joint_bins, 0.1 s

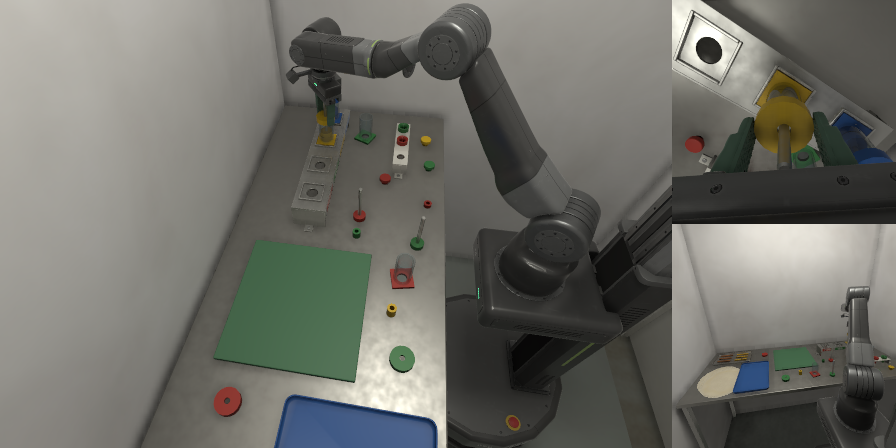R joints 26 53 46 0 80 -63, 629 -347 163, 0 0 -100, 61 -79 1, 53. Torso joints 466. Base. Camera 433 556 824, 12 -61 -78, -99 -17 -2

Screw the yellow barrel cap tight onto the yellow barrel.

128 128 128 127 129 170 113 128 128 128 128
